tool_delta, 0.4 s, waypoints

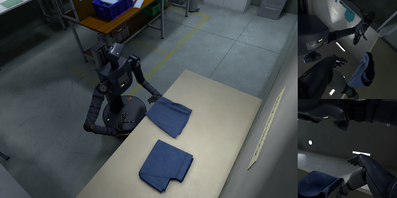R -261 1448 987, 94 -32 10, -34 -91 25, 96, tips 15 -11 123, 21 103 125, 3 104 125, -13 105 122, -28 103 103. L -37 1498 1177, 26 -51 -82, 93 36 7, 96, tips 15 10 124, 21 -104 125, 4 -104 125, -13 -105 122, -27 -100 105. Base. Camera 2147, -5 77 64, 100 7 0

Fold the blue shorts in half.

R500500500t500500501i500501500m500500500r500500499l500500500 L527502519504492536499t500499501i500501500m500500500l499497498 B500500500
